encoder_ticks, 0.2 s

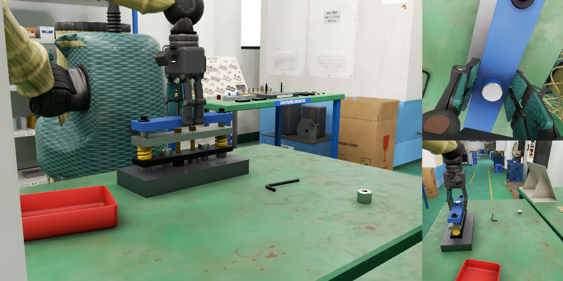R joints 138 35 59 119 -56 -74 -25, 583 -73 995, 0 0 -100, -100 -7 0, 46. Torso joints 477. Base. Camera 1378 -571 1125, -80 57 -19, 58 81 0
3613,2450,2723,3406,1408,1206,1760,46,477,0,0,2048

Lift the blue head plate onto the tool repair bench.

3617,2451,2726,3404,1411,1202,1758,36,478,0,0,2048
